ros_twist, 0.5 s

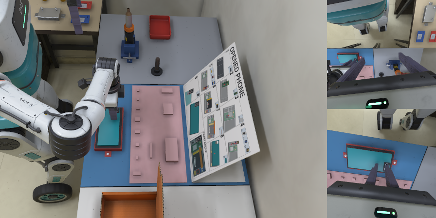R 377 -170 45, 0 0 -100, 14 99 1, 26. L 292 90 285, 0 0 -100, 0 100 0, 128. Base. Camera 398 -758 981, 15 52 -84, 98 -17 7

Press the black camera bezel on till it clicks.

right_twist: {linear: {x: -0.014, y: 0.003, z: 0.105}, angular: {x: -0.01, y: -0.01, z: 0.00}}
right_gripper: {position: 0.066}
left_twist: {linear: {x: 0.000, y: 0.000, z: 0.000}, angular: {x: 0.00, y: 0.00, z: 0.00}}
left_gripper: {position: 0.128}
cmd_vel: {linear: {x: 0.000, y: 0.000}, angular: {z: 0.000}}
